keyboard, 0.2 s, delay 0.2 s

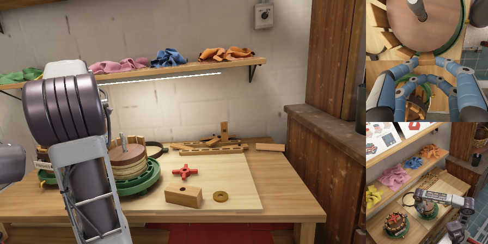R -340 278 702, 1 100 6, -12 6 -99, 26, tips 18 -21 146, 18 21 147, -18 6 141, -18 -6 141. Base. Camera 458, -3 31 95, 99 11 0

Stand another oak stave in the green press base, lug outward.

> x20 thumb 0 -13 5 index 0 17 8 middle 0 4 2 ring 0 -4 2
